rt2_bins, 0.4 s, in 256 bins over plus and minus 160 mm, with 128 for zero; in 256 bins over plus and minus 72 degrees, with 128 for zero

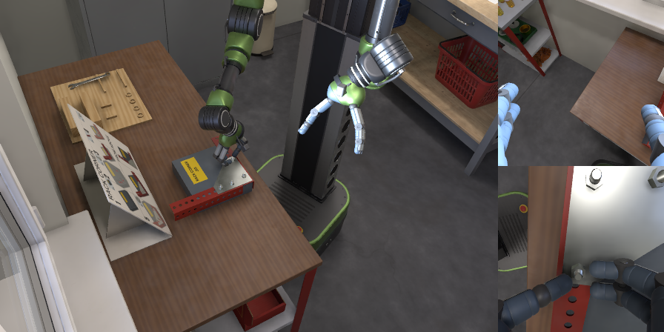R 461 -17 62, 1 1 -100, 99 -13 1, 15, tips 0 -17 129, 12 16 131, -12 15 130. L 512 338 434, 62 16 -77, 12 -99 -11, 126, tips 0 75 145, 12 -74 147, -12 -74 147. Base. Camera 1294 668 1229, -54 -39 -74, -63 78 4

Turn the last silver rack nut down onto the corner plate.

0 132 130 127 128 128 213 224 128 128 128 128 128 128 128 128 128 128 128 128 128 128 128 0 128 128 128 128 128 128 128 128 128 128 128 128
